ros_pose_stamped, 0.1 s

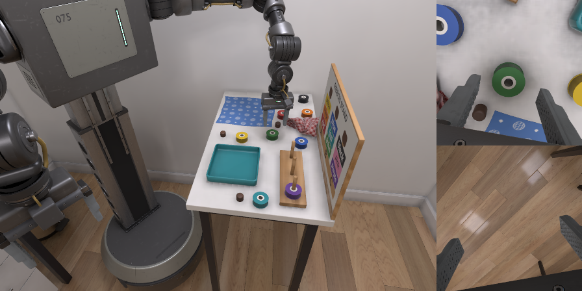R 484 -315 1048, 0 0 -100, 0 100 0, 110. L 441 444 864, 0 0 -100, -75 -66 0, 64. Base. Camera 878 -301 1451, -55 54 -63, 73 68 -6
right_pose: {position: {x: 0.4841, y: -0.3151, z: 1.0480}, orientation: {x: 0.000, y: -1.000, z: 0.000, w: 0.000}}
right_gripper: {position: 0.1100}
left_pose: {position: {x: 0.4412, y: 0.4443, z: 0.8641}, orientation: {x: 0.912, y: -0.410, z: 0.000, w: 0.001}}
left_gripper: {position: 0.0643}
base: {forward: 0.0000, left: 0.0000, turn_left: 0.000}

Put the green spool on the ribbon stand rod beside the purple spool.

right_pose: {position: {x: 0.4841, y: -0.3155, z: 1.0479}, orientation: {x: 0.000, y: -1.000, z: 0.000, w: 0.000}}
left_pose: {position: {x: 0.4301, y: 0.4540, z: 0.8308}, orientation: {x: 0.915, y: -0.404, z: 0.000, w: 0.001}}
base: {forward: 0.0002, left: 0.0000, turn_left: 0.000}
